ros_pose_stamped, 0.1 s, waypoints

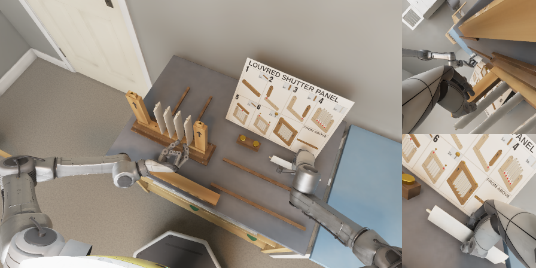R 618 -400 17, 4 0 -100, 98 -19 4, 11, tips 14 20 134, 22 46 127, 5 47 125, -11 43 72. L 531 57 154, 95 -30 6, 29 95 10, 13, tips 16 -33 134, 25 -63 135, 7 -63 136, -11 -41 63. Base. Camera 184 -133 1100, 40 12 -91, 26 -97 -2
right_pose: {position: {x: 0.6175, y: -0.3999, z: 0.0167}, orientation: {x: 0.773, y: 0.634, z: 0.013, w: 0.013}}
right_gripper: {position: 0.0107}
right_thumb: {thumb_x: 0.0135, thumb_y: 0.0200, thumb_z: 0.1341}
right_index: {index_x: 0.0224, index_y: 0.0463, index_z: 0.1270}
right_middle: {middle_x: 0.0051, middle_y: 0.0475, middle_z: 0.1246}
right_ring: {ring_x: -0.0109, ring_y: 0.0432, ring_z: 0.0715}
left_pose: {position: {x: 0.5313, y: 0.0570, z: 0.1536}, orientation: {x: 0.140, y: 0.670, z: -0.073, w: 0.726}}
left_gripper: {position: 0.0135}
left_thumb: {thumb_x: 0.0157, thumb_y: -0.0331, thumb_z: 0.1344}
left_index: {index_x: 0.0247, index_y: -0.0629, index_z: 0.1352}
left_middle: {middle_x: 0.0068, middle_y: -0.0626, middle_z: 0.1356}
left_ring: {ring_x: -0.0112, ring_y: -0.0405, ring_z: 0.0630}
base: {forward: 0.0000, left: 0.0000, turn_left: 0.000}

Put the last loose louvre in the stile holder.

right_pose: {position: {x: 0.6156, y: -0.4003, z: 0.0263}, orientation: {x: 0.775, y: 0.631, z: 0.012, w: 0.019}}
right_gripper: {position: 0.0076}
right_thumb: {thumb_x: 0.0143, thumb_y: 0.0215, thumb_z: 0.1341}
right_index: {index_x: 0.0224, index_y: 0.0462, index_z: 0.1271}
right_middle: {middle_x: 0.0051, middle_y: 0.0481, middle_z: 0.1256}
right_ring: {ring_x: -0.0109, ring_y: 0.0435, ring_z: 0.0710}
left_pose: {position: {x: 0.5314, y: 0.0571, z: 0.1534}, orientation: {x: 0.139, y: 0.671, z: -0.075, w: 0.724}}
left_gripper: {position: 0.0147}
left_thumb: {thumb_x: 0.0157, thumb_y: -0.0318, thumb_z: 0.1346}
left_index: {index_x: 0.0243, index_y: -0.0629, index_z: 0.1351}
left_middle: {middle_x: 0.0068, middle_y: -0.0619, middle_z: 0.1356}
left_ring: {ring_x: -0.0113, ring_y: -0.0419, ring_z: 0.0627}
base: {forward: 0.0000, left: -0.0004, turn_left: 0.001}
